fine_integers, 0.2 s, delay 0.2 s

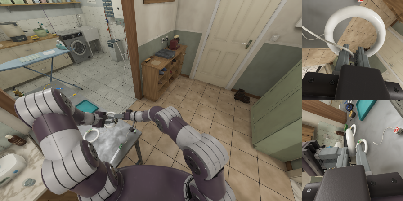R 445 275 175, 13 95 -28, 53 -30 -80, 19. L 417 310 170, 50 -38 -78, 83 -4 55, 19. Base. Camera 23 7 781, 70 4 -71, 6 -100 0
44519,27537,17489,-18311,-4305,-5041,1854,41681,30975,17037,18765,16052,1848,1950,0,0,0

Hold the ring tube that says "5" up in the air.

44584,27388,17332,-18353,-4308,-5076,0,40555,33740,18903,18971,15966,2000,0,7,-4,-1
